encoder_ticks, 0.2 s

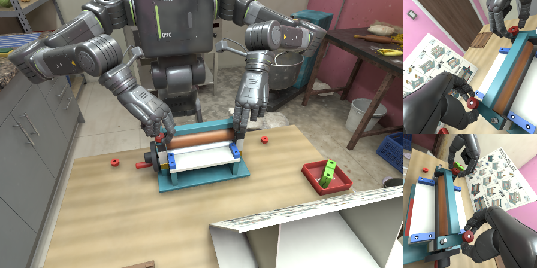R joints 72 42 -64 97 80 -68 -3, 511 -126 1058, 0 -1 -100, 60 80 -1, 23, tips 16 31 124, 24 68 125, 6 69 126, -10 42 56, -22 42 51. L joints 73 38 -67 103 61 -72 30, 516 100 1057, 0 0 -100, -86 51 0, 24, tips 14 -29 124, 23 -68 125, 6 -67 125, -10 -43 56, -22 -42 51. Torso joints 370. Base. Camera 966 -112 1429, -75 17 -64, 23 97 -1
2872,2527,1317,3150,2958,1270,2011,23,16,31,124,24,68,125,6,69,126,-10,42,56,-22,42,51,2881,2482,1286,3216,2743,1224,2391,24,14,-29,124,23,-68,125,6,-67,125,-10,-43,56,-22,-42,51,370,0,0,2048

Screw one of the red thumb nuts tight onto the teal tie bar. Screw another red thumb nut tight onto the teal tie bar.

2875,2480,1344,3016,3139,1194,1636,22,16,31,124,24,67,125,6,69,125,-10,42,56,-21,41,52,2888,2429,1266,3249,2590,1066,2715,26,14,-26,124,23,-67,125,6,-67,125,-9,-40,59,-21,-41,51,370,0,0,2048
